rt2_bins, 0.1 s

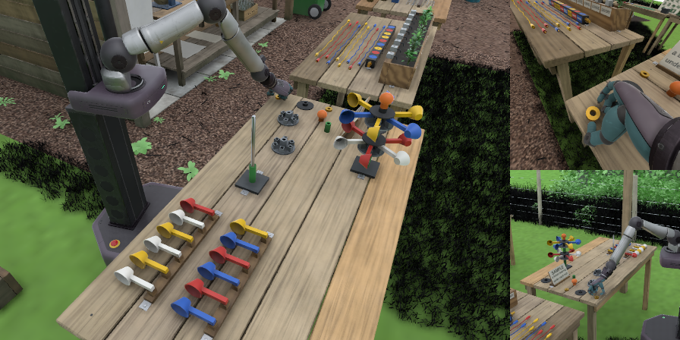R 550 461 15, -17 44 -88, 93 36 0, 29, tips 16 17 107, 16 77 107, 6 44 74, -10 41 66, -21 39 59. Base. Camera 749 -989 827, -15 73 -66, 97 22 2

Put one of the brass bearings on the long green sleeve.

0 128 128 126 128 128 128 223 128 131 128 128 125 128 128 128 128 128 128 128 128 128 128 128 128 128
